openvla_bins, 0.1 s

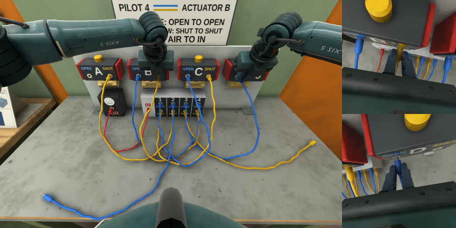R 268 -137 536, 0 31 95, 100 0 0, 12. L -48 -146 544, -1 29 96, 100 2 1, 13. Base. Head 0 42. Camera 492, 0 -74 -67

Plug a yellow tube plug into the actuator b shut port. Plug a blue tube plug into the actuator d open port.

128 127 129 128 128 128 0 128 128 128 128 128 128 65 128 128 128 128 128
